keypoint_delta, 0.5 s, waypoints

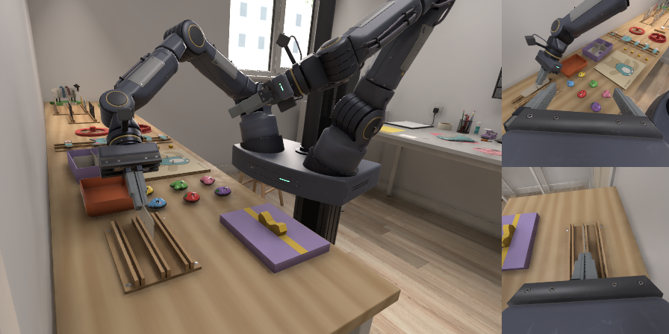R -192 257 508, 41 67 -62, -84 0 -55, 1. L -12 93 675, -83 53 18, 25 6 97, 110. Base. Camera 1115, 2 32 95, 100 -7 0

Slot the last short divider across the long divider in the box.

R482439563460500475464500487 L500500500500500501500500501
